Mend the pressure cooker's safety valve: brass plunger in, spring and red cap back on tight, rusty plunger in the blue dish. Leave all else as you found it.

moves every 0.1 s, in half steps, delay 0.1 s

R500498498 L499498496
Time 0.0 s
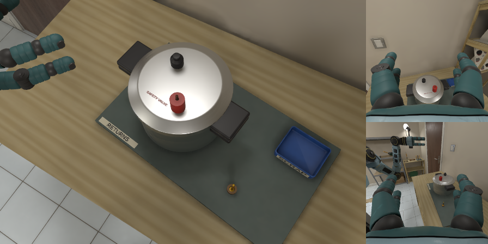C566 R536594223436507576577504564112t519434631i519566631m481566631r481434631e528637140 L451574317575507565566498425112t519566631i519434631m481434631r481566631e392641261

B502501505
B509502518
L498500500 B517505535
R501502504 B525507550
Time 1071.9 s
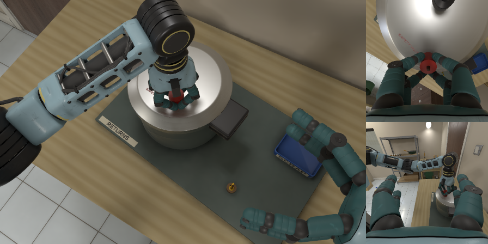C566 R522593277414507551551504586112t519434631i519566631m481566631r481434631e542637196 L488650331500600500598500519011t519516630i519489631m481498629r481506630e425612291

Li500513494
Lt500492497i500514494m500510495r500488494
Lt500490497i500516493m500512494r500486493
Lt500490496i500517492m500513493r500485492
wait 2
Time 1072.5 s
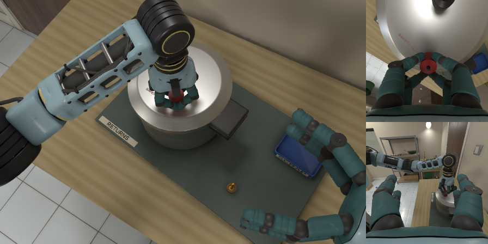C566 R522593277414507551551504586112t519434631i519566631m481566631r481434631e542637196 L488650331500600500598500519014t519517630i519487631m481498629r481506630e425612291

hold
Lt499493497i500513494m500510494r500489494
Lt500498499i500504498m500503498r500496498
Lt500501500i500499500m500499500r500501500
Lt500503500i500497500m500497500r500503500
Lt500504500i500496500m500496500r500504500
Li500497500
Lm500496500r500504500
Lt500497500
Lt500495500
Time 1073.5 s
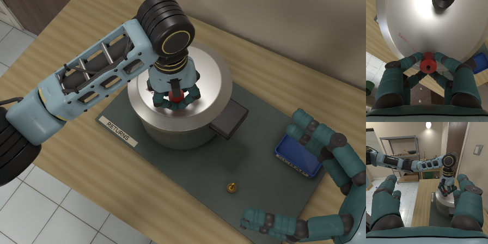C566 R522593277414507551551504586112t519434631i519566631m481566631r481434631e542637196 L488650331500600500598500519020t519520630i519484631m481494629r481510630e425612291

Lm500499501
Lr500501501
Lt500498500m500500501
Lt499501501i500505500m500501502r500499502
Lm500502501r500497501
Lt499501500i500505500m500503501r500496500
Lt500501500i500499500r500495500
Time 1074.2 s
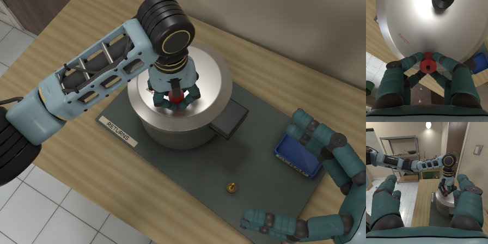C566 R522593277414507551551504586112t519434631i519566631m481566631r481434631e542637196 L488649331500600500598500519015t518518631i519487632m481495631r481509632e425612291

Lt500496499i500504498m500503498r500495498
Lt500491497i500511495m500510495r500489495
Lt500488496i500518492m500516491r500483491
Lt500492497i500513495m500511494r500488494
Li500513494
Lt500491497i500515494m500508496r500491495
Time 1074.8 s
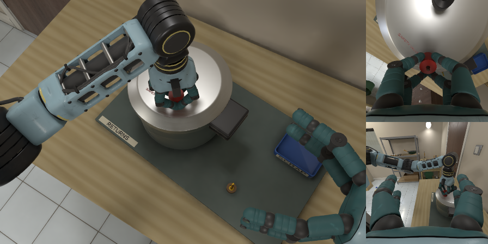C566 R522593277414507551551504586112t519434631i519566631m481566631r481434631e542637196 L488650331500600500598500519011t519516631i519488631m481498629r481505630e425612291

Li500516493m500512494r500487493
Lt499490496i500517492m500513493
Lr500486493
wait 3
Lt500494498i500510496m500507496r500491496
Lt500498500i500504499m500503499r500497499
Lt500501500i500499500m500499500r500501500
Lt500503500i500497500m500497500r500503500
Lt500504500i500496500m500496500r500504500
Lt500503500
Lm500496500r500504500
Lt500498500r500503500
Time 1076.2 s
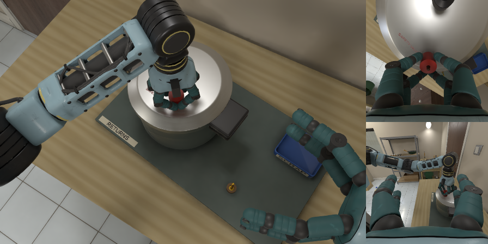C566 R522593277414507551551504586112t519434631i519566631m481566631r481434631e542637196 L488650331500600500598500519020t519520631i519484631m481494629r481509630e425612291

Lt500496500
Lr500502500
hold
Lt500498499
Lt499500500i500505500m500501502r500499501
Lr500498501
Li500505500m500502501
Li500500499m500503500r500496500
hold
Lr500495500
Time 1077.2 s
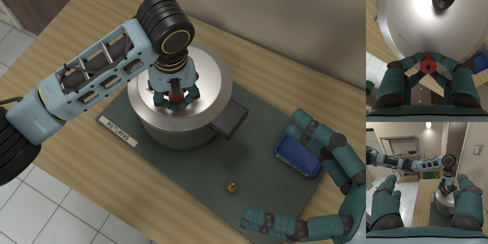C566 R522593277414507551551504586112t519434631i519566631m481566631r481434631e542637196 L488650331500600500598500519015t518518631i519486631m481494631r481508632e425612291

Lt500497499i500505499m500504498r500496498
Lt500493498i500512496m500511495r500490495
Lt500489496i500517493m500517491r500484491
Lt500492497i500512495m500512494r500488494
Li500512495
Lt500491497i500514494m500510494
Lt500493497i500512495m500509495
Lt500492497i500513494m500510494r500489494
Lt499494498i500511496m500507496r500491496
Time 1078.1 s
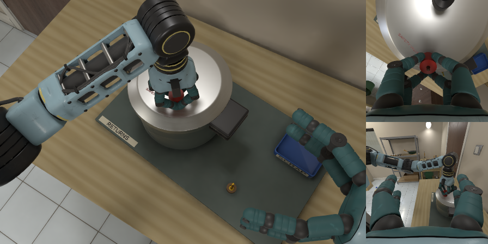C566 R522593277414507551551504586112t519434631i519566631m481566631r481434631e542637196 L488650331500600500598500519014t519517630i519487631m481498630r481506630e425612291

Lt499492497i500512495m500509495r500490495
Lt499494498i500511496m500508496r500491496
Lt500492497i500513494m500510494r500489494
Lt500491496i500515493m500512493r500487493
Lt500495498i500508497m500506497r500493497
Lt499500500i500499500m500500501r500500501
Lt500502500i500497500m500498500r500502500
Lt500504500i500496500m500496500r500504500
hold
Lm500497500r500504500
Lt500499500m500497500
Lt500496500
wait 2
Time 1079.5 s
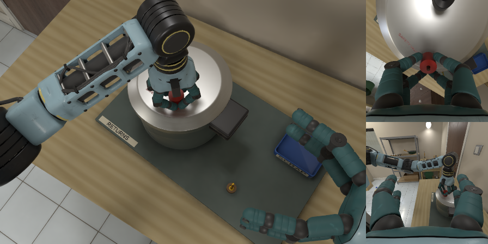C566 R522593277414507551551504586112t519434631i519566631m481566631r481434631e542637196 L488650331500600500598500519017t519517630i519484631m481493629r481510630e425612291

Lt500498500m500501500
Lt500498500m500501500
Lt500502501i500504501m500501502r500499502
hold
Li500504500m500502501r500497501
Li500501500r500495500
Lt500497499i500505498m500503499r500496498
Lt500492497i500511495m500509495r500490494
Lt500488495i500517492m500515491r500484491
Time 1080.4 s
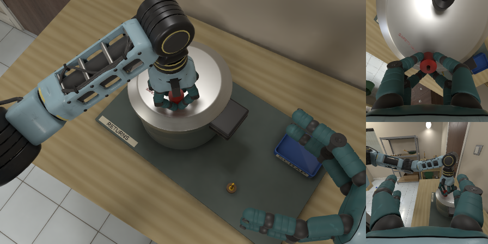C566 R522593277414507551551504586112t519434631i519566631m481566631r481434631e542637196 L488650331500600500598500519015t519518631i519487631m481494631r481508631e425612291

Lt500491497m500514493r500485493
Lt500494498i500512495m500509496r500489495
Lt499493498i500514494
Lt499494498i500512495
Lt499493498i500513495m500509495r500489495
Lt500491497i500515494m500511494r500488494
Lt500490497i500517493m500512493r500486493
Lt500492497i500515493m500510494r500488493
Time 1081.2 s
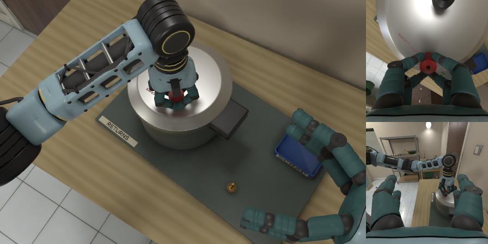C566 R522593277414507551551504586112t519434631i519566631m481566631r481434631e542637196 L488650331500600500598500519013t519517631i519488631m481498629r481506630e425612291

Lt499491496i500517492m500512493r500486492
Lt499494498i500511495m500507496r500491495
Lt500498500i500504499m500502499r500497499
Lt500501500i500499500m500499500r500501500
Lt500503500i500497500m500497500r500504500
Lt500504500i500496500m500496500r500504500
hold
Lr500503501
Lt500498500m500498501
Lt500495500r500502501
hold
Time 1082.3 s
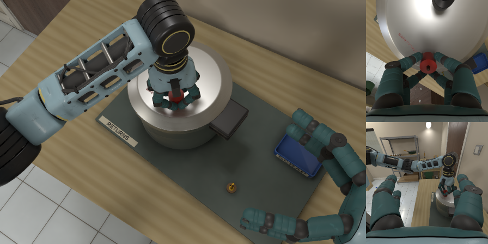C566 R522593277414507551551504586112t519434631i519566631m481566631r481434631e542637196 L488650331500600500598500519019t519519631i519484631m481494629r481509630e425612291

Lm500499500
Lt500498499r500502500
Lt499500500i500505500m500501502r500498501
Lr500497501
Li500505500
Li500500499m500502500r500495500
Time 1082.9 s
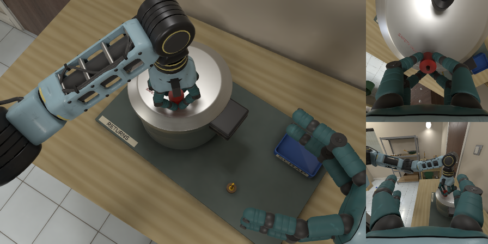C566 R522593277414507551551504586112t519434631i519566631m481566631r481434631e542637196 L488649331500600500598500519015t518518631i519487632m481494631r481509632e425612291

Lt500496499i500506497m500506497r500494497
Lt500491497i500513495m500512494r500487494
Lt500488495i500518492m500517490r500482490
Lt500491496i500515494m500514492r500485492
Lt500492497i500513494m500508496r500491495
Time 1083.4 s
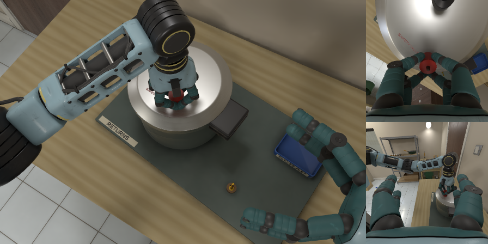C566 R522593277414507551551504586112t519434631i519566631m481566631r481434631e542637196 L488650331500600500598500519011t519515630i519489630m481499629r481505630e425612291

Lt500491497i500514494m500511495r500488494
Lt500492498i500513495m500509496r500490495
Lt499491497i500514494m500511494r500488494
Lt499492498i500512495m500509495r500490495
Lt499492497i500513494r500489494
Lt500490497i500515494m500511494r500487494
Lt500495498i500508497m500506497r500493497
Lt500501500i500499500m500501500r500501500
Lt500502500i500498500m500498500r500502500
Lt500504500i500496500m500496500r500504500
Lm500496500r500504500
Lm500496500r500504500
Lm500496500r500504500
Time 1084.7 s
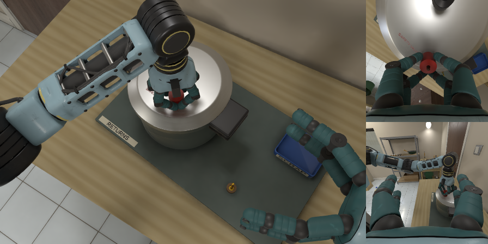C566 R522593277414507551551504586112t519434631i519566631m481566631r481434631e542637196 L488650331500600500598500519020t519520631i519484631m481495629r481509630e425612291

Lt500497500
Lt500496500
Lm500499500r500501500
Lm500501500
hold
Lt499501500i500504500m500501502r500498501
hold
Li500504500m500502501r500497501
Li500505500m500503500r500496500
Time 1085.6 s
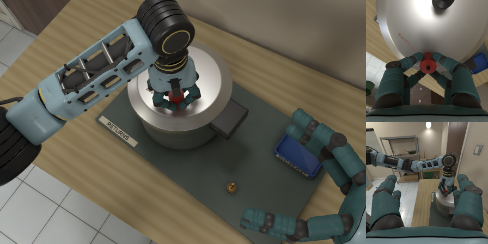C566 R522593277414507551551504586112t519434631i519566631m481566631r481434631e542637196 L488650331500600500598500519016t518518631i519487631m481493631r481510631e425612291

Li500499500r500495500
Lt500499500i500502499m500502499r500498499
Lt500495498i500508496m500508496r500492496
Lt500491497i500515494m500514493r500486493
Li500513495m500512494r500488494
Lt500493498
Lt500493498i500513495
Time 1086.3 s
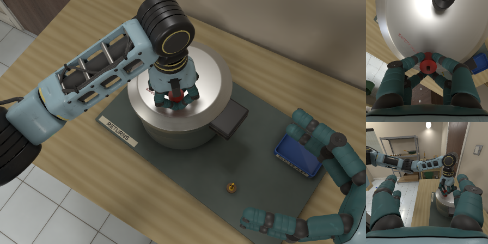C566 R522593277414507551551504586112t519434631i519566631m481566631r481434631e542637196 L488650331500600500598500519011t519516630i519489630m481499629r481505630e425612291

Li500512495m500506497r500492496
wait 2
Li500513495m500507497r500491496
Lt500494498i500511496m500506497r500493497
Lt500498500i500504499m500502499r500498499
Lt500501500i500499500m500499500r500501500
Lt500503500i500497500m500497500r500503500
Lt500503500i500497500m500496500r500503500
Lm500497500
Li500498500r500502500
Lt500499500r500502500
Lt500496500m500499500
Lr500502500
hold
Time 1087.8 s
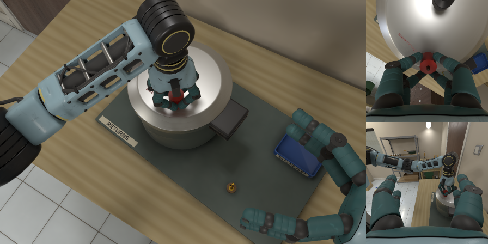C566 R522593277414507551551504586112t519434631i519566631m481566631r481434631e542637196 L488650331500600500598500519017t519517631i519484631m481494630r481510630e425612291

hold
Lt499500500i500505500m500501501r500499501
Lr500498501
Li500505500m500502501
Li500499500r500496501
Li500499500r500495500
Lr500494500
Lt500495498i500509497m500506497r500493496
Lt500491497i500516494m500513494r500488493
Lt500488495i500520491m500518490r500483490
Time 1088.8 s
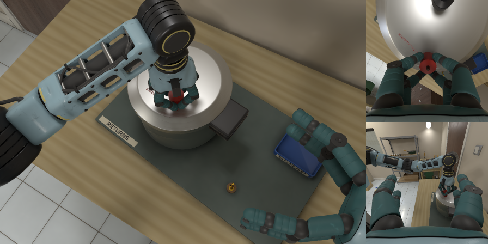C566 R522593277414507551551504586112t519434631i519566631m481566631r481434631e542637196 L488650331500600500598500519012t518516630i519488631m481495631r481508631e425612291

Lt500492498i500513495m500512494r500488494
Lt500492497i500513494m500507496r500492496
Lm500508495r500490495
Lt500493498i500512495m500508496r500491496
Lr500490495
Lt500491497i500514494m500510495r500489494
Lt500489496i500517492m500513493r500486492
Lt499491497i500515493m500511494r500488494
Lt500496498i500508497m500505497r500494497
Lt500501500i500499500m500499500r500500501
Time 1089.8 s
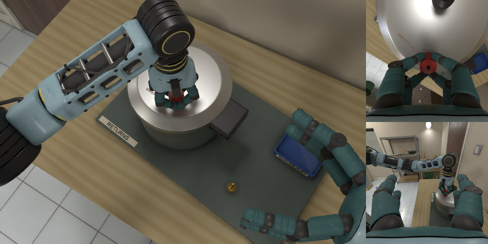C566 R522593277414507551551504586112t519434631i519566631m481566631r481434631e542637196 L488650331500600500598500519014t519517630i519487631m481498629r481506630e425612291

Lt500502500i500498500m500498500r500502500
Lt500504500i500496500m500496500r500504500
Lm500496500r500504500
Lm500496500r500504500
Lt500499500m500496500r500504500
Lt500496500
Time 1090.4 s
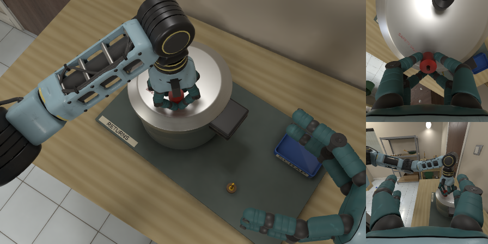C566 R522593277414507551551504586112t519434631i519566631m481566631r481434631e542637196 L488650331500600500598500519020t519520630i519484631m481494629r481509630e425612291

hold
Lm500500501r500501500
Lm500501500
Lm500501500
Lt499501501i500505500m500502502r500498502
hold
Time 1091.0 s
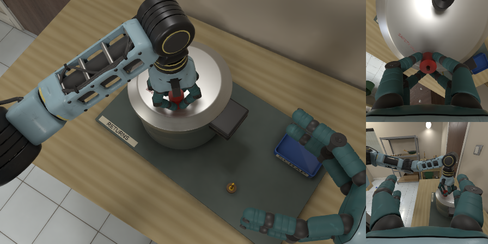C566 R522593277414507551551504586112t519434631i519566631m481566631r481434631e542637196 L488650331500600500598500519017t519518631i519485631m481493630r481511630e425612291

Li500505500m500502501r500497501
Li500500499m500502500r500495500
Lt500498499i500503499m500502499r500497499
Lt500493497i500509496m500508496r500491496
Lt500489496i500516494m500514493r500486493
Li500517493m500515492r500485492
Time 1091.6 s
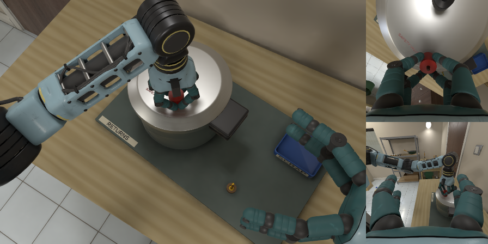C566 R522594277414507551551504586112t519434631i519566631m481566631r481434631e542637196 L488650331500600500598500519012t519516630i519488631m481496631r481508631e425612291

Lt500493498i500513495m500512494r500488494
Lt500493498m500507497r500492497
Lm500508496r500491496
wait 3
Lt500495498i500510496m500506496r500493496
Lt500498500i500503499m500502499r500498499
Lt500501500i500499500m500499500r500501500
Lt500503500i500497500m500497500r500503500
Lt500504500i500496500m500496500r500504500
hold
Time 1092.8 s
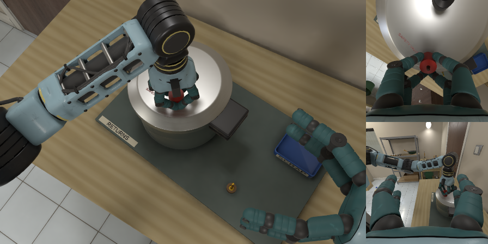C566 R522593277414507551551504586112t519434631i519566631m481566631r481434631e542637196 L488650331500600500598500519016t519518631i519486631m481497629r481507630e425612291

Lm500497500r500503500
Lt500498500m500498500r500503500
Lt500496499m500498500
Lt500496500
Lt500498500
hold
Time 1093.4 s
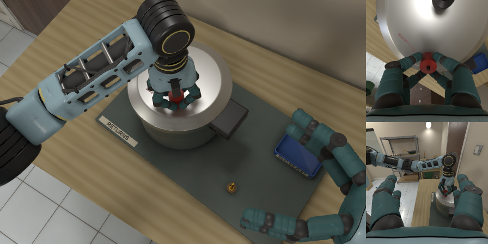C566 R522593277414507551551504586112t519434631i519566631m481566631r481434631e542637196 L488650331500600500598500519016t519518631i519485631m481493630r481511630e425612291

Lt499501500i500505500m500500502r500499501
Lm500501502r500498501
Li500505500
Li500501499m500503500r500496500
Li500500499m500502500r500495500
Lr500495500
Li500502499r500498499
Lt500495498i500509497m500508496r500493496
Lt500491497i500515494m500515492r500487493
Lt500491497i500516494m500516492r500485493
Lt500494498i500512495m500512494r500488494
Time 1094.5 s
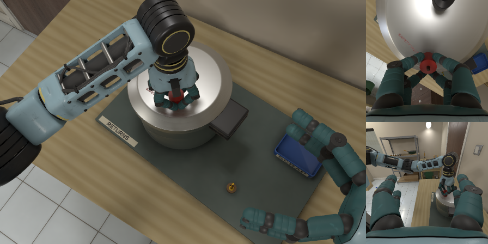C566 R522593277414507551551504586112t519434631i519566631m481566631r481434631e542637196 L488650331500600500598500519012t518517630i519489630m481498630r481506630e425612291

Lt500493498i500513495m500509495r500489495
Lt500491497i500514494m500511494r500487493
Lt500494498i500511496m500508496r500491496
Lt500494498i500512495m500509495r500490495
hold
Lt500492498i500514494m500511494r500488494
Lt500493498i500513495m500510495r500489495
Lt499492497i500515493m500511493r500487493
Lt500496499i500508497m500506497r500493497
Lt500501500i500499500m500500499r500500499
Lt500502500i500498500m500498500r500502500
Lt500504500i500496500m500496500r500504500
hold
Lm500497500r500504500
Lt500499500m500497500
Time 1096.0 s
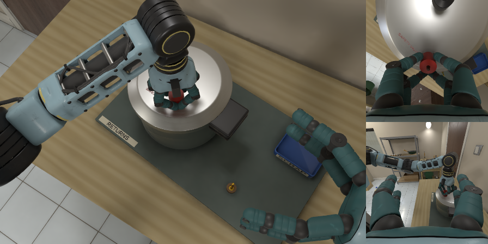C566 R522593277414507551551504586112t519434631i519566631m481566631r481434631e542637196 L488650331500600500598500519020t519521630i519484631m481495629r481509630e425612291

Lt500495500r500503500
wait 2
Lm500500501r500500501
Lt500498499r500499500
Lt499501500i500505500m500501502r500498501
Lr500497501
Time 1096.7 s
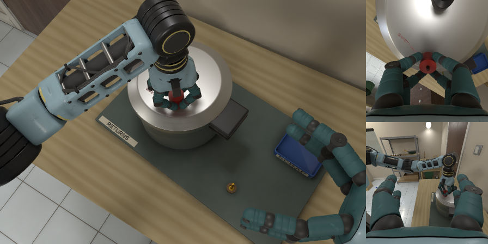C566 R522593277414507551551504586112t519434631i519566631m481566631r481434631e542637196 L488650331500600500598500519016t519517631i519485631m481494630r481511630e425612291

Li500505500m500502501r500497501
Li500499500r500495500
Li500501499m500501500
Lt500495499i500508497m500506497r500492497
Lt500491497i500515494m500513493r500487493
Lt500492497
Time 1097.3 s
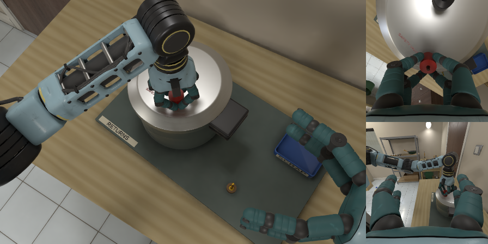C566 R522593277414507551551504586112t519434631i519566631m481566631r481434631e542637196 L488650331500600500598500519012t518517631i519488631m481496631r481508631e425612291

Lr500487494
Lt500492497i500514494m500509496
Lt500493498i500513495m500507497r500491496
Lm500509496r500490495
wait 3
Lt500495498i500509496m500506496r500492496
Lt500498500i500503499m500502499r500497499
Lt500501500i500499500m500499500r500501500
Lt500503500i500497500m500497500r500504500
Lt500504500i500496500m500496500r500504500
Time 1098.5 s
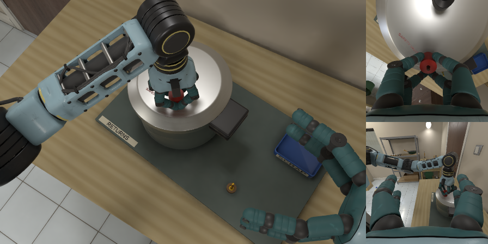C566 R522593277414507551551504586112t519434631i519566631m481566631r481434631e542637196 L488650331500600500598500519015t519518631i519487631m481497630r481507630e425612291

Lr500504500
Lm500497500
Lt500498500m500498500
Lt500495500m500498500r500502500
hold
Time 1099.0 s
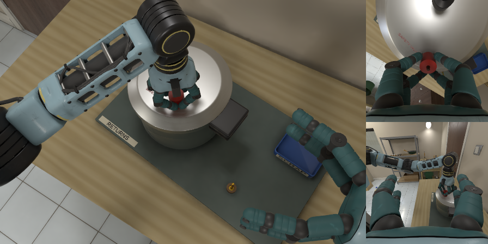C566 R522593277414507551551504586112t519434631i519566631m481566631r481434631e542637196 L488650331500600500598500519019t519519631i519484631m481494629r481510630e425612291

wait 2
Lt499500500i500505500m500501502r500498501
Lr500497501
Li500505500m500502501
Li500500499r500495500
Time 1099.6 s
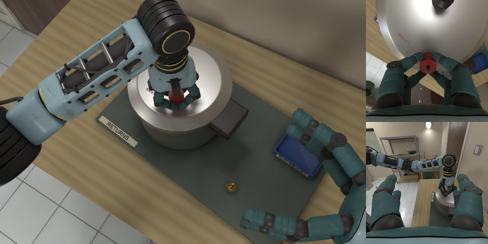C566 R522593277414507551551504586112t519434631i519566631m481566631r481434631e542637196 L488650331500600500598500519015t518518631i519486631m481495631r481509632e425612291

Lr500494500
Lt500496499i500506498m500505498r500495498
Lt500492497i500514495m500511494r500489494
Lt500491496i500515494m500513493r500488493
Lt500492497i500513495m500512494
Li500513495m500509496r500490495
Lm500507497r500492496
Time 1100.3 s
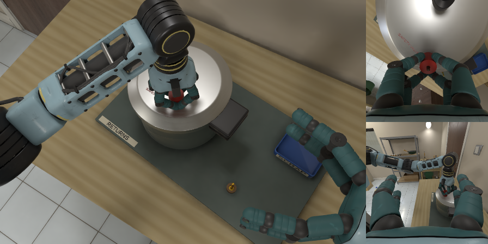C566 R522593277414507551551504586112t519434631i519566631m481566631r481434631e542637196 L488650331500600500598500519013t519517630i519488631m481498629r481506630e425612291

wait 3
Lt500494498i500510496m500505497r500494497
Lt500498499i500503499m500502499r500498499
Lt500501500i500499500m500499500r500501500
Lt500503500i500497500m500497500r500503500
Lt500504500i500496500m500496500r500504500
Lt500503500i500497500r500503500
hold
Lt500497500m500498500r500502500
Lt500495500
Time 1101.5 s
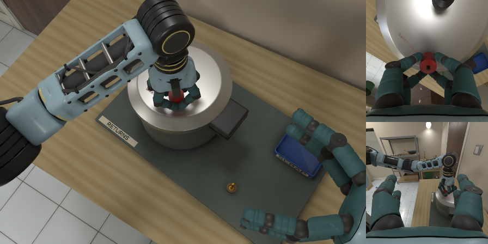C566 R522593277414507551551504586112t519434631i519566631m481566631r481434631e542637196 L488650331500600500598500519020t519521630i519484631m481495629r481510630e425612291

hold
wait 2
Lt499501500i500505500m500501502r500498501
hold
Lt500501500i500505500m500502501
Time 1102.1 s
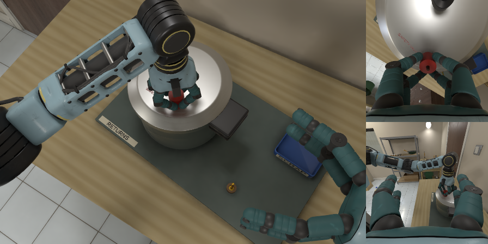C566 R522593277414507551551504586112t519434631i519566631m481566631r481434631e542637196 L488650331500600500598500519016t518518631i519486631m481494631r481510631e425612291

Li500500499r500496500
Li500499499r500495500
hold
Lt500498499i500506498m500504498r500496498
Lt500493498i500512496m500511495r500490495
Lt500489496i500518493m500517491r500484491
Lt500493498i500512495m500512494r500488494
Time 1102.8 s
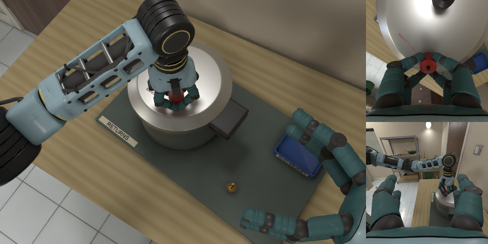C566 R522593277414507551551504586112t519434631i519566631m481566631r481434631e542637196 L488650331500600500598500519011t519516630i519489630m481496630r481508631e425612291

hold
Li500511496
Lt499493498i500512495m500509495r500490495
Lt499494498i500511496m500508496
Lt499493498i500513495m500510495r500489495
Lt500494498i500512496m500508496r500491496
Lt500493497i500513494m500510494r500489494
Lt500491497i500516493m500512493r500486493
Lt500492497i500514494m500511494r500488494
Lt500496499i500507497m500506497r500494497
Lt500501500i500499500m500500501r500500499
Lt500502500i500498500m500498500r500502500
Lt500504500i500496500m500496500r500504500
hold
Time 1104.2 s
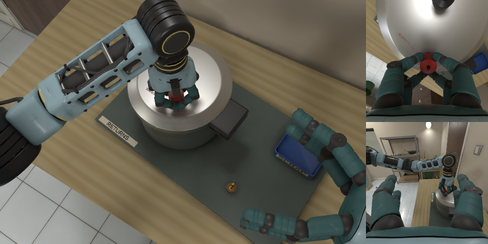C566 R522593277414507551551504586112t519434631i519566631m481566631r481434631e542637196 L488650331500600500598500519016t519519630i519486631m481497630r481507630e425612291

Lm500496500r500504500
Lt500499500m500497500
Lt500495500
hold
hold
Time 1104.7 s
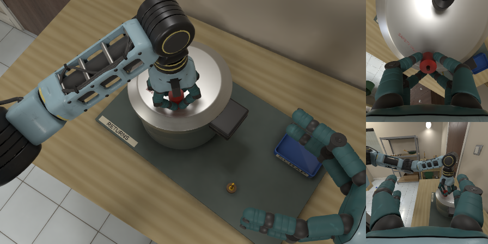C566 R522593277414507551551504586112t519434631i519566631m481566631r481434631e542637196 L488650331500600500598500519016t519517631i519484631m481494629r481511630e425612291

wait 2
Lt499501500i500504500m500501501r500498501
hold
Li500504500r500497501
Lt500501500i500499500m500502501r500496500
Lr500495500
Lt500499500i500504499m500501500r500496499
Lt500494498i500511496m500507496r500490495
Lt500492497i500514495m500511494r500487493
hold
